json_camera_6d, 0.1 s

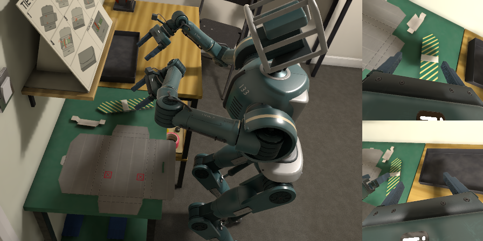R -166 -310 1466, -77 61 18, -39 -68 62, 101. L -184 -94 1352, -79 52 31, -22 -72 66, 101. Base. Camera 989, 10 -70 -71
{"right": {"position": [-0.166, -0.310, 1.466], "rotation": [-0.504, -0.410, -0.760, -0.386, -0.680, 0.623], "gripper": 0.101}, "left": {"position": [-0.184, -0.094, 1.352], "rotation": [-0.570, -0.454, -0.685, -0.218, -0.720, 0.659], "gripper": 0.101}, "base": [0.000, 0.000, 0.000]}

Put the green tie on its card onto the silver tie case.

{"right": {"position": [-0.166, -0.310, 1.465], "rotation": [-0.503, -0.411, -0.761, -0.387, -0.680, 0.623], "gripper": 0.101}, "left": {"position": [-0.184, -0.105, 1.379], "rotation": [-0.599, -0.425, -0.679, -0.244, -0.711, 0.660], "gripper": 0.101}, "base": [0.000, 0.000, 0.000]}
